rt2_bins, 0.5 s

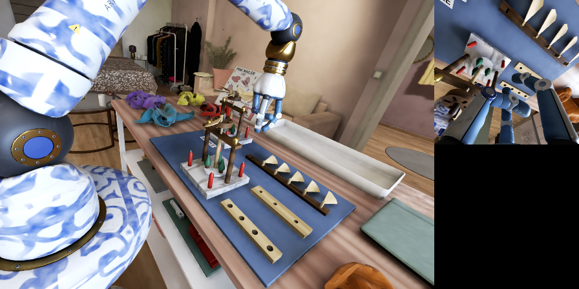R 556 38 202, -8 -4 -100, 13 -99 3, 28, tips 0 28 103, 16 10 147, -16 9 147. Base. Camera 129 -324 408, 54 70 -47, 82 -55 14

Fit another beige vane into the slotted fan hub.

0 152 128 109 136 127 203 204 128 128 128 128 128 128 128 128 128 128 128 128
